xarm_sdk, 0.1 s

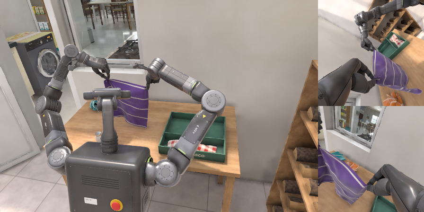R 579 -35 1057, 10 32 -94, 98 10 14, 0, tips 14 41 125, 17 50 125, 7 45 63, -10 43 56, -22 41 51. L 582 198 1107, 34 -18 -92, -2 98 -20, 0, tips 16 -40 123, 17 -54 124, 7 -45 63, -10 -43 56, -22 -42 51. Base. Camera -451 -347 1605, 82 21 -53, 20 -98 -6
right.set_servo_cartesian([579.5, -34.7, 1057.0, 171.6, -18.0, 98.5])
right.set_gripper_position(0)
right.move_thumb(13.5, 41.0, 125.4)
right.move_index(17.2, 50.0, 125.2)
right.move_middle(6.7, 44.8, 62.7)
right.move_ring(-10.1, 43.3, 55.8)
right.move_little(-21.7, 41.4, 50.8)
left.set_servo_cartesian([582.5, 198.4, 1107.1, -167.6, 19.5, -174.8])
left.set_gripper_position(0)
left.move_thumb(16.0, -40.1, 123.2)
left.move_index(16.6, -54.2, 124.0)
left.move_middle(6.7, -44.6, 62.8)
left.move_ring(-10.4, -42.8, 56.0)
left.move_little(-21.6, -41.5, 50.8)
base.move(0.0, 0.0, 0.0)

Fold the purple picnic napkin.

right.set_servo_cartesian([585.2, -37.3, 1072.4, 170.8, -14.1, 97.9])
right.move_thumb(17.1, 64.6, 115.9)
right.move_index(21.0, 27.4, 114.7)
right.move_middle(6.2, 44.6, 62.8)
right.move_ring(-10.2, 43.5, 55.6)
right.move_little(-21.3, 41.2, 51.0)
left.set_servo_cartesian([586.8, 203.3, 1100.0, -167.1, 17.5, -171.7])
left.move_thumb(17.0, -56.9, 116.3)
left.move_index(19.1, -39.2, 117.5)
left.move_middle(6.7, -44.4, 63.4)
left.move_ring(-10.7, -43.2, 55.7)
left.move_little(-21.2, -41.5, 50.9)
base.move(-0.1, 0.0, 0.0)
